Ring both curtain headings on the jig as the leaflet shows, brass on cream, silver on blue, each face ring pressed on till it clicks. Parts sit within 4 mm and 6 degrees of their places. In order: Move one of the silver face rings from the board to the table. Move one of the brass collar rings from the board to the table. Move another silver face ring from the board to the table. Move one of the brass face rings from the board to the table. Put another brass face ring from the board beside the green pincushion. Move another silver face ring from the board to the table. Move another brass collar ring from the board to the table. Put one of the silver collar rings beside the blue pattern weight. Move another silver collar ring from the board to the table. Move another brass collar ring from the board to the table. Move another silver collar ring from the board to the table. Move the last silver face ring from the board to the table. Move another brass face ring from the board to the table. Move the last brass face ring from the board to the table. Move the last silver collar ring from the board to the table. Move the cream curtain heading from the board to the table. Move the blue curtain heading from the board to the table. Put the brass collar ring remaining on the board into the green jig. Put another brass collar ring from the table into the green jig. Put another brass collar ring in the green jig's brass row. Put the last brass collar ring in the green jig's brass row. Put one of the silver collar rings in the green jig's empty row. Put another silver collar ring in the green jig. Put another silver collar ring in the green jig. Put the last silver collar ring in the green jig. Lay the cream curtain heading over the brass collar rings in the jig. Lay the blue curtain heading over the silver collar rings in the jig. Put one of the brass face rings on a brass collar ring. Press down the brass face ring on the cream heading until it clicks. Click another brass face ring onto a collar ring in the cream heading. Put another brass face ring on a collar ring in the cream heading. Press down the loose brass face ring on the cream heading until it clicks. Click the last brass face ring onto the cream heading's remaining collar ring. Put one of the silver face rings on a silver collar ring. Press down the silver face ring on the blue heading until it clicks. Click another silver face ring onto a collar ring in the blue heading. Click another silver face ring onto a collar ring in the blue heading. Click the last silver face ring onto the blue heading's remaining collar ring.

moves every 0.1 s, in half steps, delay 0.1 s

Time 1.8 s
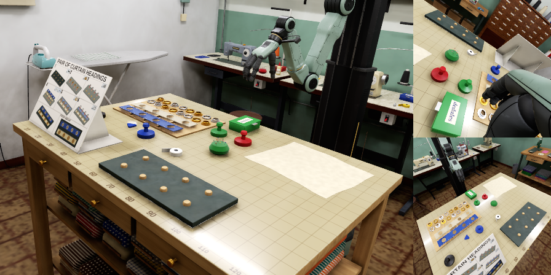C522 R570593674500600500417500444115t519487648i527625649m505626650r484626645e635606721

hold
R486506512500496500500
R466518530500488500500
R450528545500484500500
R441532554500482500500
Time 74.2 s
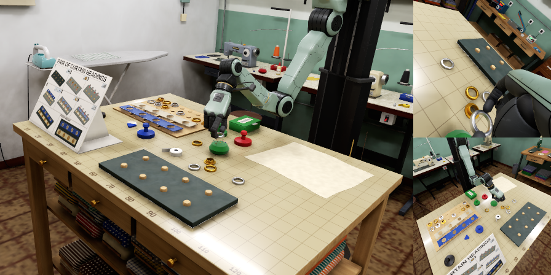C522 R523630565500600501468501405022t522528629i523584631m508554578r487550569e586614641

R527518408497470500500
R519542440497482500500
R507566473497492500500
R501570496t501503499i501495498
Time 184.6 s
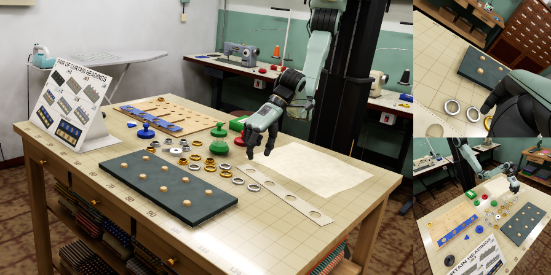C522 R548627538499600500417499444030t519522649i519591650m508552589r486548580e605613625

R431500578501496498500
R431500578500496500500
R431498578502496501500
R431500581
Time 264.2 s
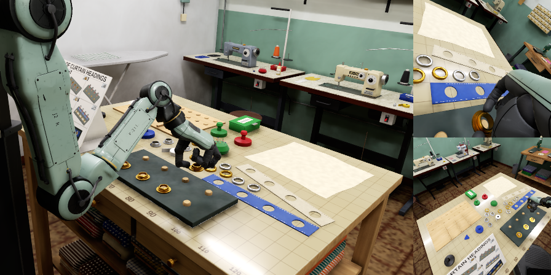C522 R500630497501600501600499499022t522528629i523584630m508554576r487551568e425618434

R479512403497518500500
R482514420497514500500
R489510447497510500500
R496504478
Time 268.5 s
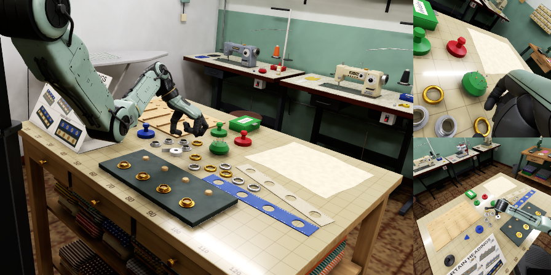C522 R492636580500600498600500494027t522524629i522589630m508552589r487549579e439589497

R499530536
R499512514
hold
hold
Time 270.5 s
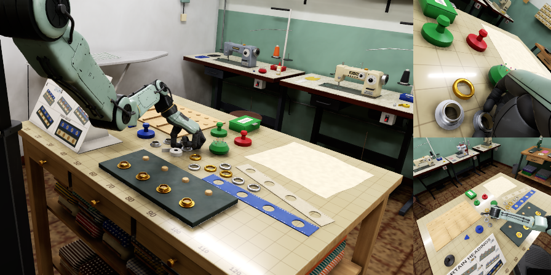C522 R491651586500600501600500495022t522528629i523584630m508552589r487549579e439587499

Rt500502499m500499496r500500496
Rt500504499i500497500
Rm500500496r500500497
Rt501504499i501496499m500500496r500500497
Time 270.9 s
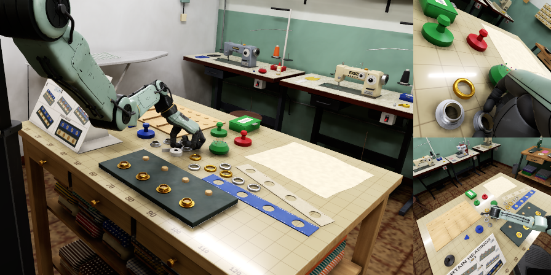C522 R491651586500600501600500495021t522528629i523584630m508552585r487549575e439587499

Ri501495499m500500496r500500497
Rm500500496r500501497
R498496499m500500496r500501497
R498464499
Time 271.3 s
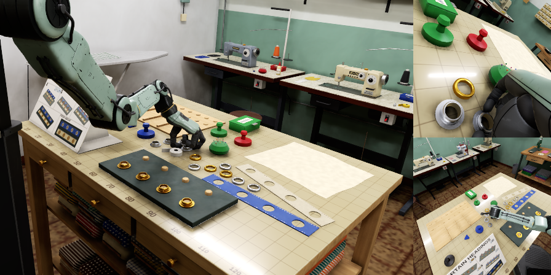C522 R491650585500600500600500495021t523528629i523584630m508552579r487550571e439588499

R498428499m500501497r500501497
R491412489500494500500
R482416480499488502500
R472442467497484500500m500501498r500501498
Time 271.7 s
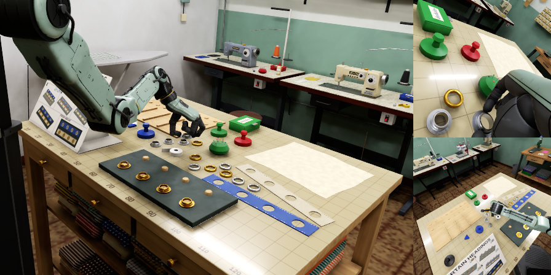C522 R489634583500600501600500500022t523528629i523584630m508553577r487550569e438591496

R463472456498478499500
R456490448500472500500
R447496440499468502500
R442500430497464500500
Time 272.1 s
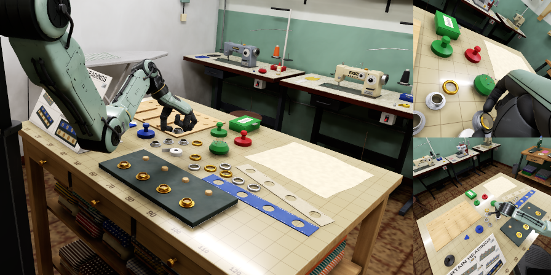C522 R478630570500600501597500524022t523528629i523584630m508554575r487551567e433602482

R440502429497462500500
R442504430499464502500
R441508432499464502500
R442512433499464502500
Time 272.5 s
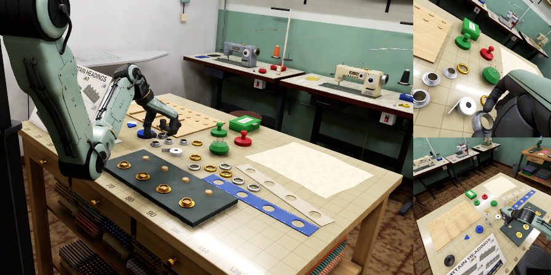C522 R466631557500600501588499547022t523528629i523584630m508554575r487551567e427612463

R451512442499468502500
R461510455499476502500
R479506478500488500500
R495504494
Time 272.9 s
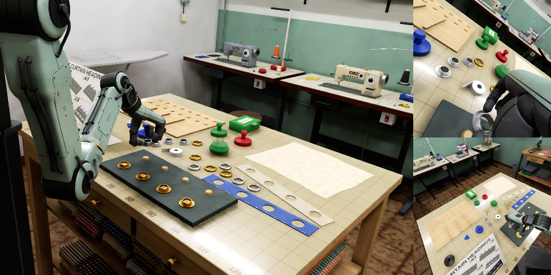C522 R458632547501600501579499562022t523528629i523584630m508554575r487551567e425616450

hold
R500500500499500502500
hold
R500504500
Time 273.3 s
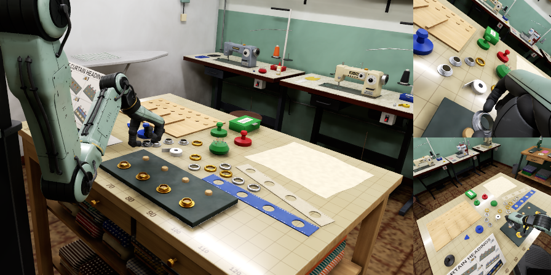C522 R458633547500600500578500562022t523528629i523584630m508554575r487551567e425616450

R498524499
R498542496
R498546496
R498544499
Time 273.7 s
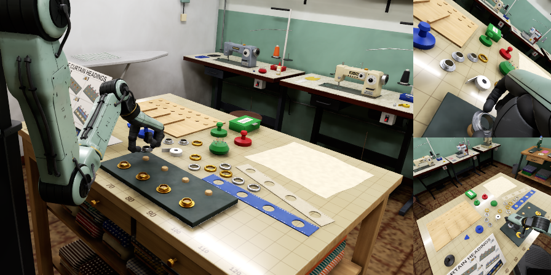C522 R457640547500600500578500562022t523528629i523584630m508554575r487551567e424616446

R500534500
R500524500
R500514500
R501508498
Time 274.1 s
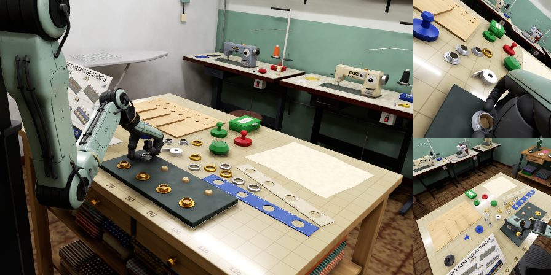C522 R457646547500600500578500562022t523528629i523584630m508554575r487551567e424617444

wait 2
Rt499503499i500497499
R500498500t500501500i500499500
Rt500499500i500501500
R500498500
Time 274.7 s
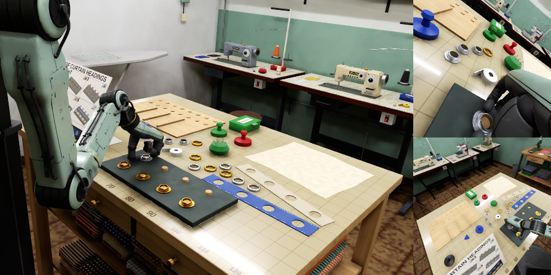C522 R457646547500600500578500562022t523528629i523584630m508554575r487551567e424617444

R500498500t500498500i500502500
R500492500t499497500i499504500m500499506r500498505
R502464501m500498509r500497507
R501438508500498500500m500498509r500498509
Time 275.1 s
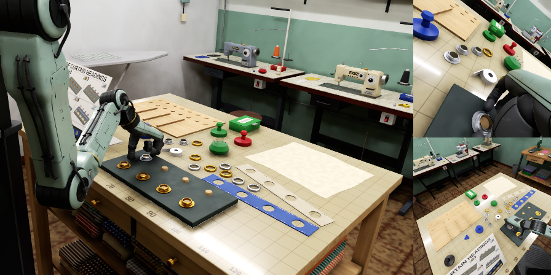C522 R457644547500600500578500562026t523525629i522587630m508553579r487550570e424617445

R502430531498490499500m500500507r500499507
R505440558497480500500m500501505r500500505
R506464581499474502500m500501504r500500503
R507488592500470500500
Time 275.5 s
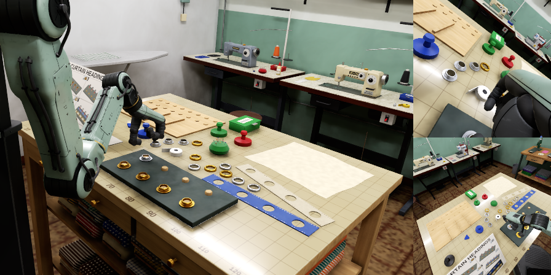C522 R458630559500600500569500572027t522524629i522588630m508552588r487548579e427613459

R508504595500468500500
R507514592502468501500
R507528589503470500500
R507540582503472500500
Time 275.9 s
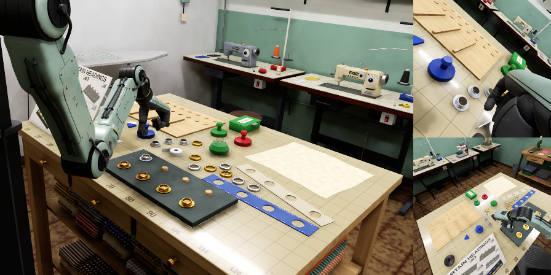C522 R460633579500600498550501587027t522524629i522588630m508553589r487548579e431607474

R505542568504478501500
R504536550504484501500
R502520524
R501508506503498500500
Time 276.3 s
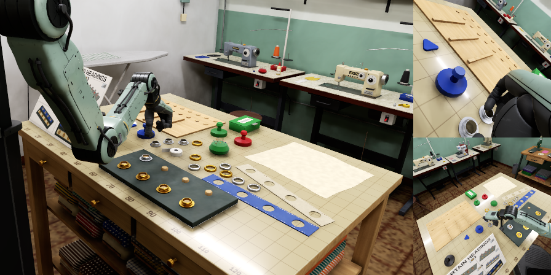C522 R461640590500600499539501592027t522524629i522588630m508553589r487548579e434603480

hold
hold
R498526499
R497552498
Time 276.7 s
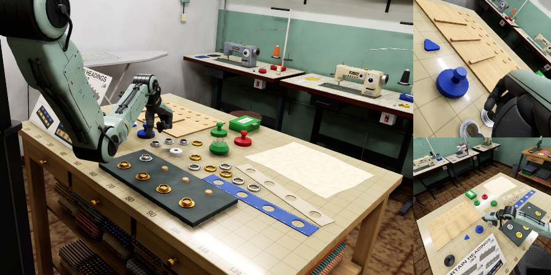C522 R461642591500600500538500592027t522524629i522588630m508553589r487548579e434603480

R498554496
R500540497503500500500
R500522500
R500506500
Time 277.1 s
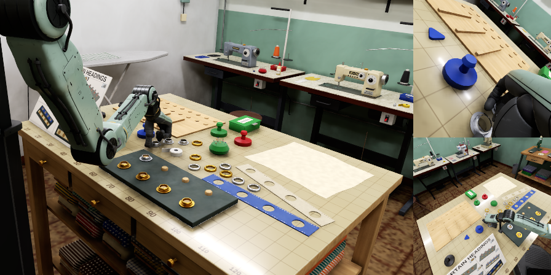C522 R461651590500600501538499592027t522524629i522588630m508553589r487548579e433605477

hold
Ri500501501
Rt500502500i500499501
Rt500505500i500496501
Rt500505500
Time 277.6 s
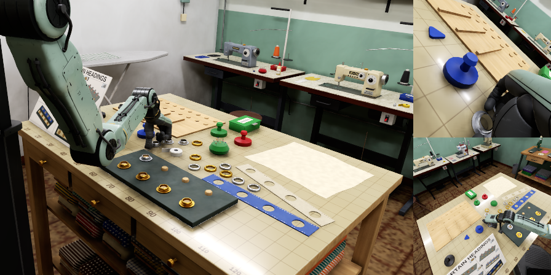C522 R461651590500600501538499592026t522525629i522588630m508553589r487548579e433605477

Rt500504500i501495500
Rt500499500i500500501
Rt500500499i500498499m500500499
Rt500502499i500497499m500500496r500500497
